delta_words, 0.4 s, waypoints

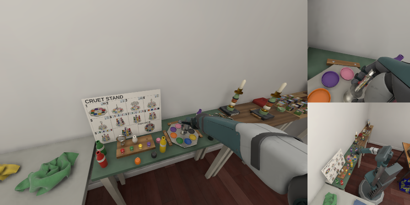R 195 518 459, -23 97 8, 33 0 95, 23, tips 6 29 123, 26 65 126, 6 68 125. Base. Camera 570, 0 55 83, 100 0 0

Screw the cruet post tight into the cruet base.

R right 1 up 9 near 1 open 21t507489501i498511499m501508500 B500500500
